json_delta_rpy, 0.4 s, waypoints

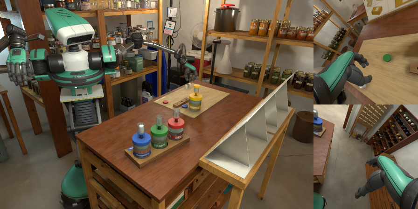R 376 -211 357, 0 0 -100, 100 0 0, 96, tips 15 -12 123, 21 106 124, 4 106 125, -13 107 122, -28 104 102. L 53 815 131, 0 0 -100, -29 -96 0, 34, tips 15 -23 125, 23 -71 126, 7 -71 125, -10 -41 66, -22 -39 59. Base. Camera 1440 76 686, -85 28 -45, 31 95 0

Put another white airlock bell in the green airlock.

{"right": {"position": {"x": 0.3, "y": 0.0, "z": -0.2}}, "left": {"position": {"x": -130.2, "y": 65.1, "z": -53.9}, "rotation": {"roll": 0.3, "pitch": 0.2, "yaw": 5.9}, "thumb": {"thumb_x": -0.1, "thumb_y": -0.2, "thumb_z": 0.0}, "index": {"index_x": 0.0, "index_y": -0.1, "index_z": 0.0}, "ring": {"ring_x": -0.1, "ring_y": 0.0, "ring_z": 0.1}, "little": {"little_x": 0.2, "little_y": -0.1, "little_z": 0.0}}, "base": {"forward": 0.1, "left": 0.0, "turn_left": 0.0}}
